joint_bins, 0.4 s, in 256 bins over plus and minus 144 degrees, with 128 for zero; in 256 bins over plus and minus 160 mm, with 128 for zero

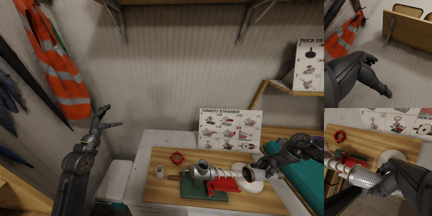R joints 89 73 -111 72 -54 78 -168, 417 -424 175, -62 57 -53, 66 3 -75, 37, tips 13 13 104, 18 64 106, 4 63 105, -11 59 102, -23 59 92. L joints -1 14 13 133 34 -24 51, 509 242 400, 77 -64 0, -53 -64 -55, 81, tips 13 10 103, 18 -89 104, 3 -90 105, -11 -90 102, -24 -88 86. Torso joints 844. Base. Camera 142 5 685, 84 6 -54, 7 -100 0

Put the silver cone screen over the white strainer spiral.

127 128 128 128 129 127 128 71 128 128 128 128 128 128 128 128 128 128 128 128 128 128 128 128 128 128 128 128 128 128 255 128 128 128 128 128 128 128 128 128 128 128 128 128 128 128 128 128 128 128
